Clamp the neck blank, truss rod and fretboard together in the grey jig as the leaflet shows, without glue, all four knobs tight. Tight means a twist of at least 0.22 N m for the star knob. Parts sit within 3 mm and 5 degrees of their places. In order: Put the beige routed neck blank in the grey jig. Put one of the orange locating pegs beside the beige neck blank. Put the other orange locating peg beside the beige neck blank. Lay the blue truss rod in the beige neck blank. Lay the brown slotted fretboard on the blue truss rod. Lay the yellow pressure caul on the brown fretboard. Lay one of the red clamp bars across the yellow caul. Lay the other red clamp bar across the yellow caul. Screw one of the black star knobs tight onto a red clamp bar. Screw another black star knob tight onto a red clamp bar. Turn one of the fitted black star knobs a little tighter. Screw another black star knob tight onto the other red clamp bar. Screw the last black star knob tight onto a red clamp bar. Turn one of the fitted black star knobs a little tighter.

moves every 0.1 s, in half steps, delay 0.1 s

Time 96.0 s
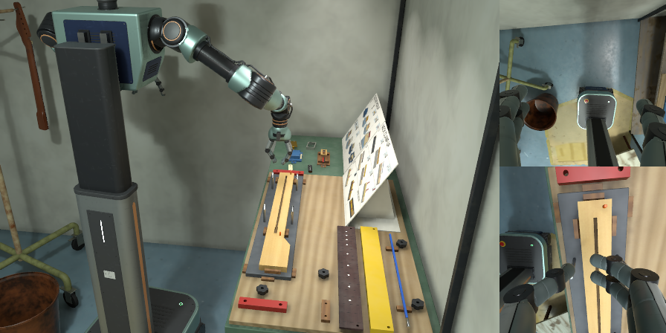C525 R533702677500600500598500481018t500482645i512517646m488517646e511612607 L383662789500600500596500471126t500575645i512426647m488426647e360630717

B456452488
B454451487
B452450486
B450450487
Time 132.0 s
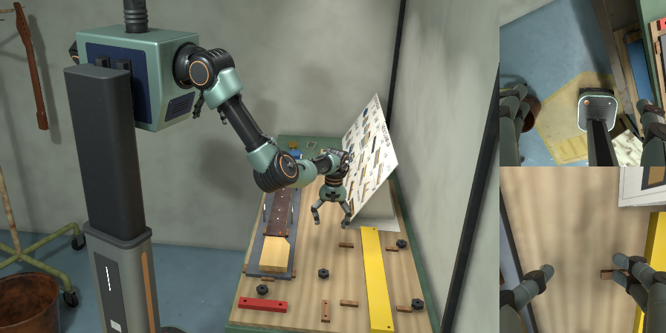C525 R571719587500600500599500485070t500456645i512543646m488543647e519641530 L457669720500600500584500446126t500575645i512426647m488426647e413636658

R549506404
R549506404
R547506405
R547506405
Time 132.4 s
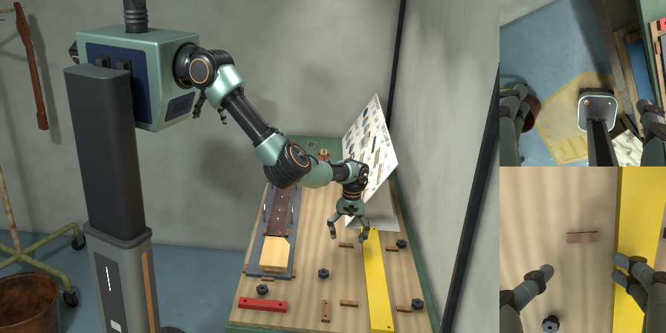C525 R581720569500600500599500485070t500456645i512543646m488543647e524634522 L457669720500600500584500446126t500575645i512426647m488426647e413636658

R549506404
R547506408
R542506412
R533504430
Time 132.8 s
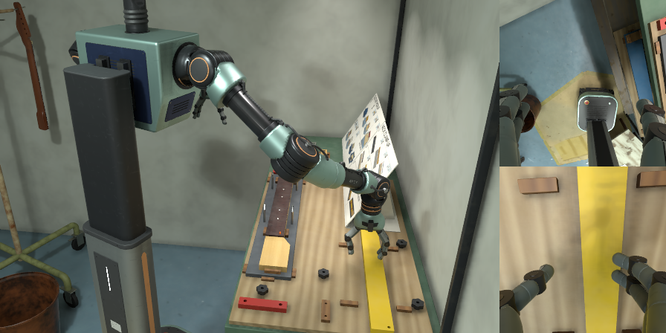C525 R592721547500600500599500485070t500456645i512543646m488543647e529625517 L457669720500600500584500446126t500575645i512426647m488426647e413636659

R524502450
R513502472
hold
hold
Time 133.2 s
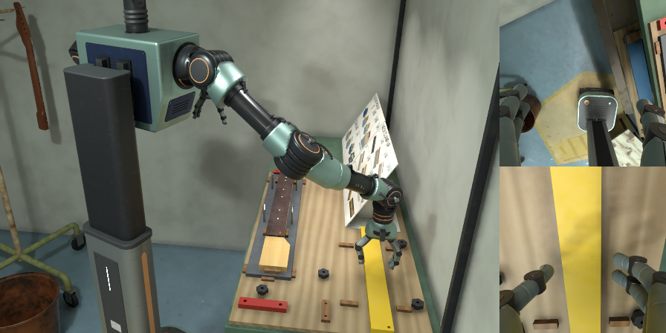C525 R596721540500600500599500485070t500456645i512543646m488543647e530625518 L457669720500600500584500446126t500575645i512426647m488426647e413636659

hold
hold
R497500500
R497512500
R496532495
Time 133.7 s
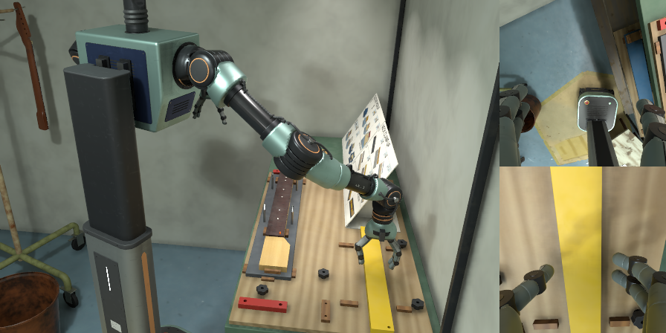C525 R596721540500600500599500485070t500456645i512543646m488543647e530625518 L457669720500600500584500446126t500575645i512426647m488426647e413636659

R495544497
R496540498
R497526500
R499510498
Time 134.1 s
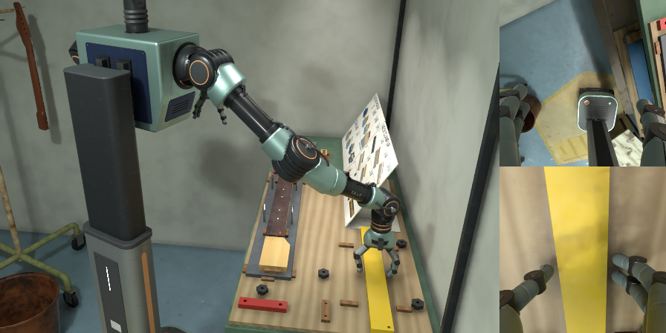C525 R595730540500600500599500485070t500456645i512543646m488543647e529630525 L457669720500600500584500446126t500575645i512426647m488426647e413636659

hold
hold
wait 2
Rt500505500i500495500m500495500
hold
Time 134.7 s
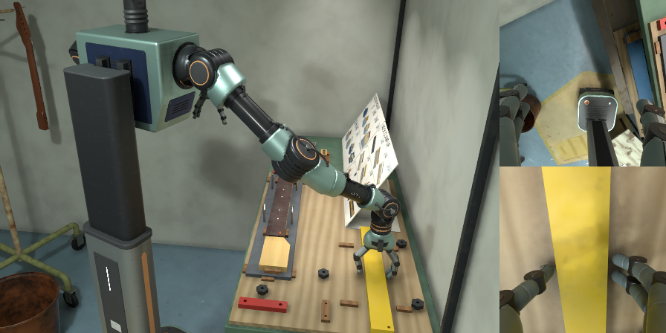C525 R595730540500600500599500485070t500456645i512543646m488543647e529630525 L457669720500600500584500446126t500575645i512426647m488426647e413636658

Rt500505500i500495500m500495500
Rt500505500i500495500m500495500
Rt500505500i500495500m500495500
Rt500505500i500495500m500495500
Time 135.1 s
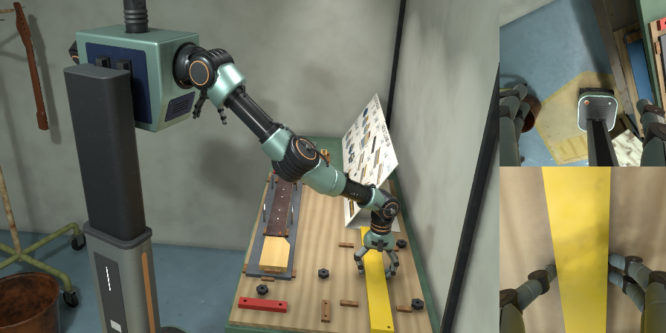C525 R595730540500600500599500485057t500462645i512537647m488537647e529630525 L457669720500600500584500446126t500575645i512426647m488426647e413636658

Rt500499500i500495500m500495500
Rt500506499m500495499
Rt500519496i500487498m500487498
R497502500t500530491i500479495m500479495
R497494500t500532490i500477494m500477494
R499484498t500532489i500475493m500475493
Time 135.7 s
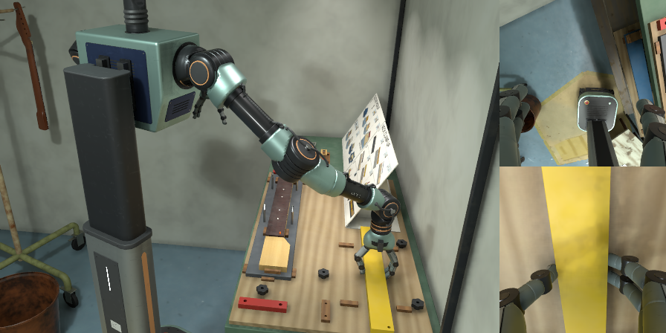C525 R595730540500600500599500485052t500465645i512534647m488534647e529630524 L457669720500600500584500446126t500575645i512426647m488426647e413636659

R500472500
R499464498
R497466500
R497480500
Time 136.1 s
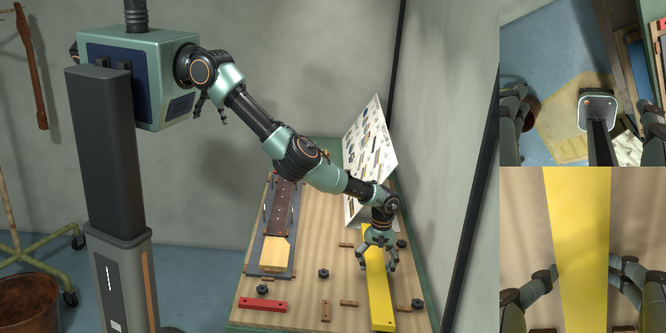C525 R596725539500600500599500485051t500465645i512534647m488534647e529626519 L457669720500600500584500446126t500575645i512426647m488426647e413636659

hold
hold
hold
hold
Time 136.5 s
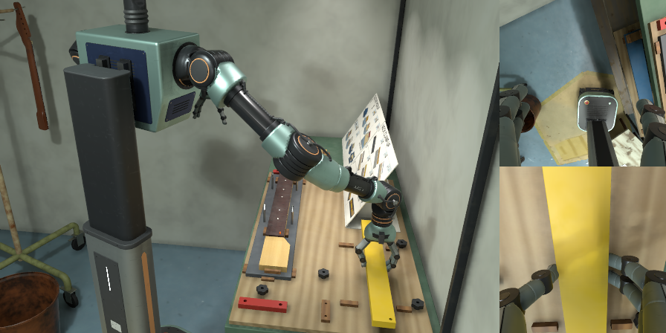C525 R596723540500600500599500485051t500465645i512534647m488534647e529626518 L457669720500600500584500446126t500575645i512426647m488426647e413636659

R497496500
R496496501
hold
R496498498
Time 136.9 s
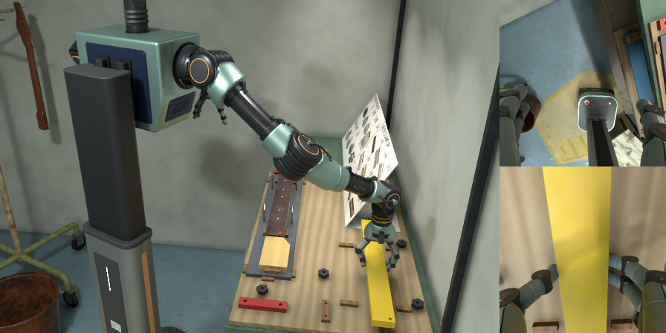C525 R595723540500600500599500485051t500465645i512534647m488534647e529625518 L457669720500600500584500446126t500575645i512426647m488426647e413636659

hold
hold
R481496489
R461494477
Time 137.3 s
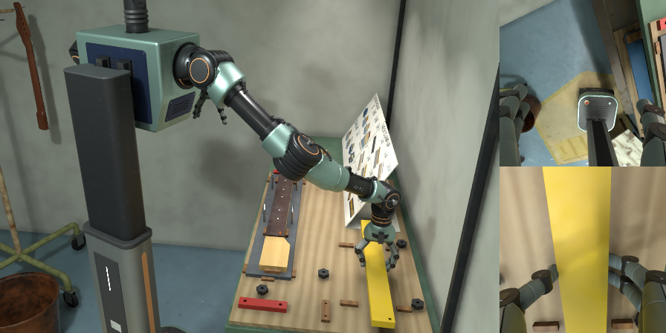C525 R594723539500600500599500485051t500465645i512534647m488534647e529624516 L457669720500600500584500446126t500575645i512426647m488426647e413636659

R438492468
R422490468
R408490482500500500500
R403490507
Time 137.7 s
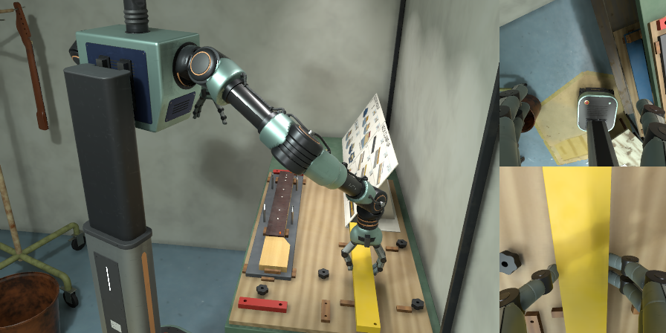C525 R582722533501600500599499485051t500465645i512534647m488534647e528615505 L457669720500600500584500446126t500575645i512426647m488426647e413636659

R404490534
R413490555
R434492556
R456494544
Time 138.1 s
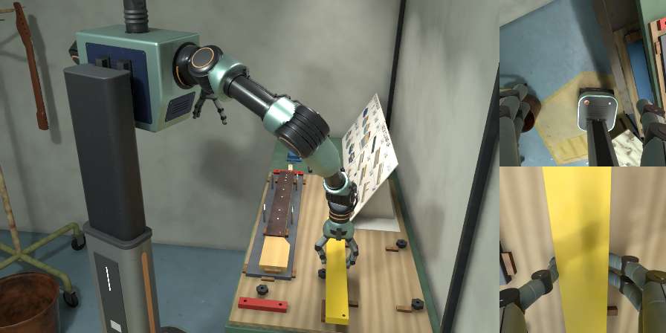C525 R562720542501600499599499485051t500465645i512534647m488534647e530602500 L457669720500600500584500446126t500575645i512426647m488426647e413636659

R475496526
R489498509501500502500
hold
hold
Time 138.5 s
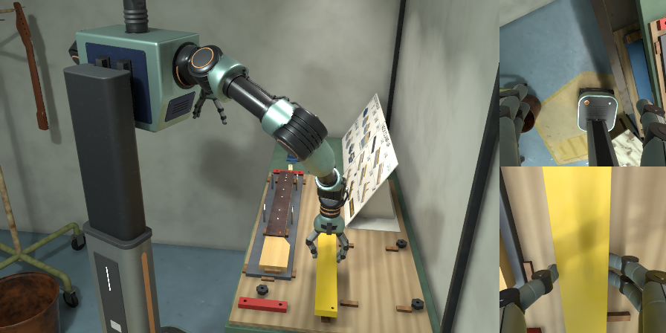C525 R559719545500600500599500485051t500465645i512534647m488534647e529603500 L457669720500600500584500446126t500575645i512426647m488426647e413636659

hold
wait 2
R498500501
hold
hold
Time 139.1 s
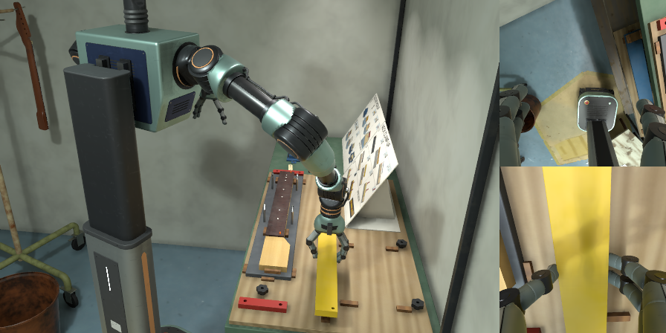C525 R559719545500600500599500485051t500465645i512534647m488534647e529604500 L457669720500600500584500446126t500575645i512426647m488426647e413636659

R497500500
hold
B502501501
B510505505
B522511511
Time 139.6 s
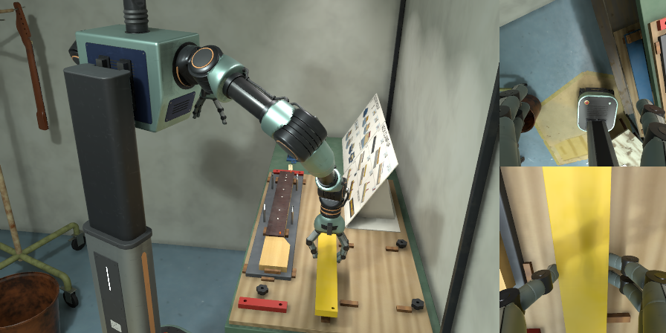C525 R559719547500600500599500486051t500465645i512534647m488534647e529604502 L457669721500600500584500446126t500575645i512426647m488426647e413636660

B535518517
B545524522
B553528526
B556529528
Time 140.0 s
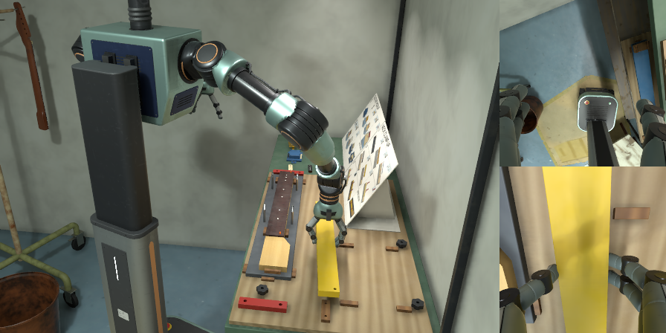C525 R562720577500600500600500492051t500465645i512534647m488534647e535604529 L449669744500600500587500451126t500575645i512426647m488426647e409636680

B553527526
B547525524
B540522521
B528515515
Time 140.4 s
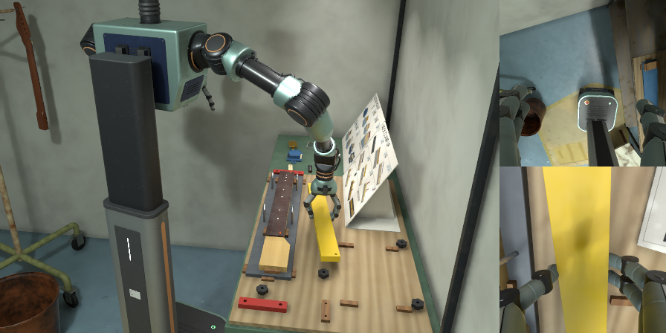C525 R563719611500600500600500499051t500465645i512534647m488534647e539604561 L438669770500600500591500458126t500575645i512426647m488426647e403636702

B517508509
hold
hold
hold
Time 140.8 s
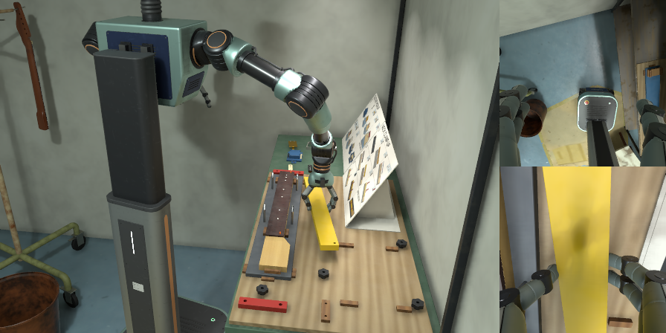C525 R563720619500600499600500501051t500465645i512534647m488534647e540603568 L435670776500600500591500459126t500575645i512426647m488426647e401637707

hold
hold
hold
hold
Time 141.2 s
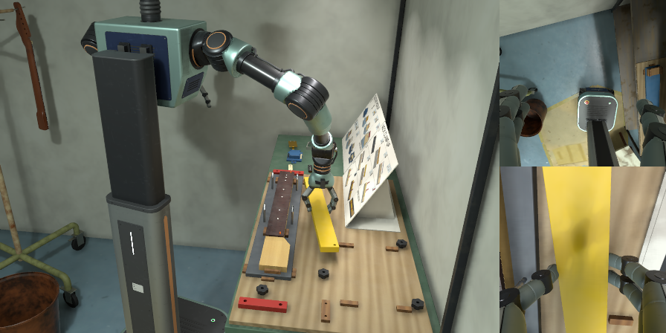C525 R562719618500600500600500500051t500465645i512534647m488534647e540603567 L435669774500600500591500459126t500575645i512426647m488426647e401637706

hold
hold
hold
R501488520
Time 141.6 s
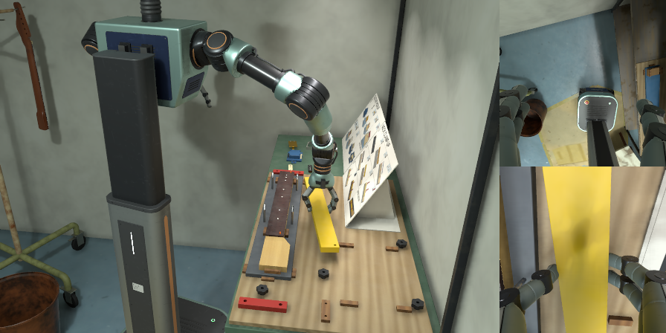C525 R563719617500600500600500500051t500465645i512534647m488534647e540603567 L435669774500600500591500459126t500575645i512426647m488426647e401637706

R502478544500502500500
R505468570500504500500
R505460589500504500500
R499454601500506500500
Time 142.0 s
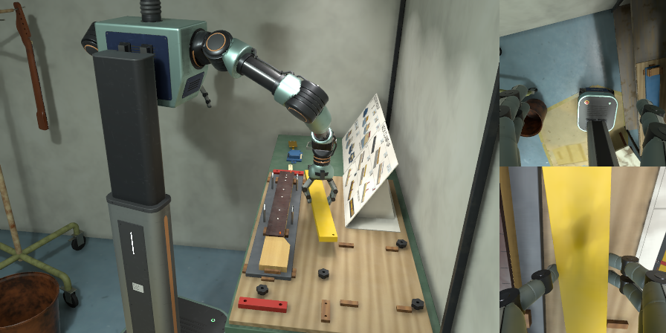C525 R563713631500600500600500498051t500465645i512534647m488534647e540609570 L435669774500600500591500459126t500575645i512426647m488426647e401637706

R490452598502508499500
R469458579502510499500
R445466552501510502500
R417478521501510502500
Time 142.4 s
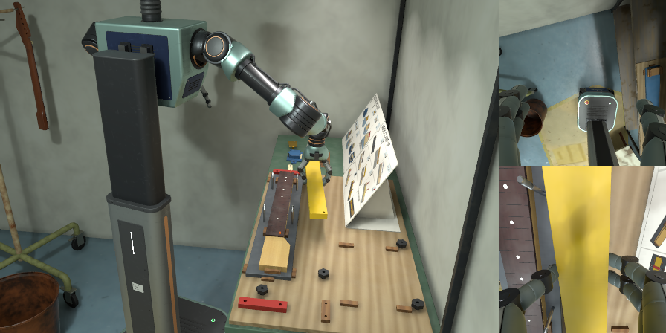C525 R559705648500600500600500493051t500466645i512534647m488534647e537619575 L435669775500600500591500459126t500575645i512426647m488426647e401637706

R402490490502508499500
R395500469502508499500
R402508461501506502500
R424530466
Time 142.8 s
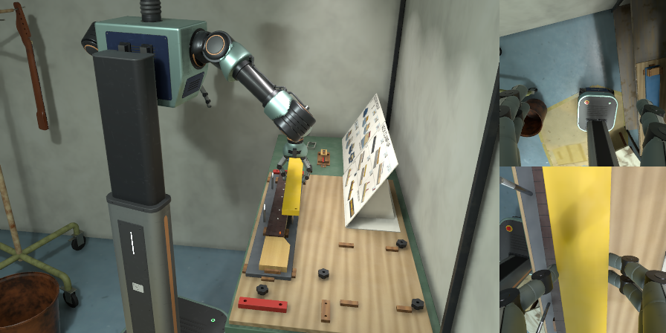C525 R536704645501600500599499486051t500466645i512534647m488534647e530621568 L435669774500600500591500459126t500575645i512426647m488426647e401637706

R451552478500502503500
R477558488
R493550495
R499532496
